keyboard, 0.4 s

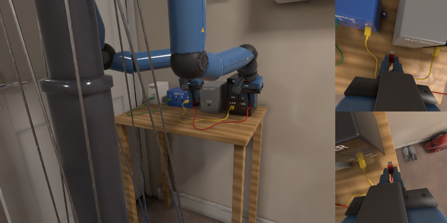R 324 288 931, 24 92 32, 82 -1 -57, 15. L 111 288 1054, 21 91 35, 86 0 -51, 15. Base. Camera 369, -2 31 95, 100 6 0

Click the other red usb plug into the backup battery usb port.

R> f1 w5 q4 x15 L> x15
